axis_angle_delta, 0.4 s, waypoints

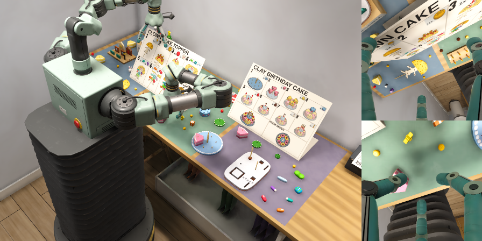R 390 -112 872, 0 -1 -100, -79 -62 1, 54, tips 0 -35 146, 30 17 146, -30 17 146. L 577 207 1061, 0 0 -100, 0 -100 0, 142, tips 0 82 147, 71 -41 147, -71 -41 147. Base. Camera -529 -994 2018, 54 49 -68, 69 -72 4

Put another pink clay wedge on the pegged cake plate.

right position: -0.6 7.0 -1.1; rotation: 0.06 -0.02 1.00 8.5; gripper: 5.4; thumb: 0.0 0.0 0.0; index: 0.0 0.0 0.0; middle: 0.0 0.0 0.0
left position: 0.0 0.0 0.0; rotation: -0.26 -0.96 -0.12 0.1
base: 0.0 0.0 0.0
